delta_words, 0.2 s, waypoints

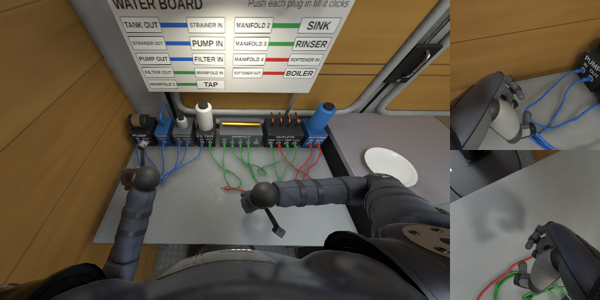R 141 631 187, 53 75 38, -76 63 -18, 14, tips 18 27 107, 18 68 108, 6 43 74, -10 40 66, -21 39 60. L -339 557 285, -5 86 50, 99 0 10, 13, tips 18 -27 106, 17 -67 107, 6 -43 74, -10 -41 66, -21 -40 59. Base. Head -6 54. Camera 701, 0 81 58, 100 0 0

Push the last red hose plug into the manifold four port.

R left 31 down 14 away 4 tipaway 3 cw 37 tipleft 19t500500500m500500500r500500500l501500499 L right 0 close 1t499500500i500500500m500500500r500500500l500500500 B500500499 E500500
